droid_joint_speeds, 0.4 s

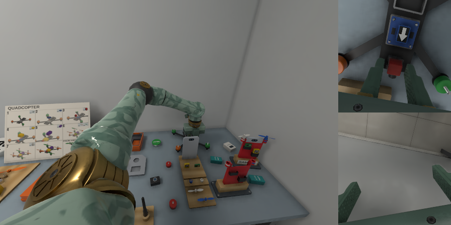R joints 149 81 -133 125 -117 107 -173, 398 -380 137, 0 0 -100, 0 100 0, 110. L joints -51 123 38 81 131 -76 -80, 538 460 50, 0 0 -100, 91 -41 0, 32. Torso joints 236. Base. Head 60 26. Camera 158 80 500, 45 78 -44, 86 -50 0

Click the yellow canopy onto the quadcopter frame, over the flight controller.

[0.00, 0.00, 0.00, 0.00, 0.00, 0.00, 0.00, 0.00, 0.50, -0.24, -0.09, 0.18, 0.13, -0.47, 0.04, 0.54, 0.000, 0.000, 0.000, 0.000, 0.00, 0.00]
